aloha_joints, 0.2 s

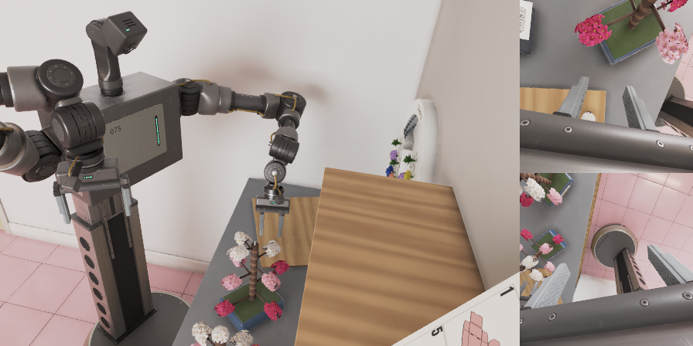R joints 154 41 -118 130 -74 47 -149, 362 -283 540, 0 0 -100, -60 -80 0, 110. L joints 76 53 -93 120 -57 -17 -87, 468 235 193, 22 -34 -91, -83 -55 1, 50. Torso joints 830. Base. Camera 1014 -626 1086, -48 69 -54, 80 60 5
[1.318, 0.931, -1.620, 2.100, -0.991, -0.295, -1.523, 0.45, 2.696, 0.722, -2.057, 2.269, -1.298, 0.815, -2.609, 1.00, 0.830, 0.000, 0.000, 0.000]

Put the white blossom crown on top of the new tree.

[1.290, 0.893, -1.680, 2.054, -1.105, -0.374, -1.331, 0.45, 2.695, 0.722, -2.057, 2.269, -1.298, 0.815, -2.610, 1.00, 0.831, 0.000, 0.000, 0.000]
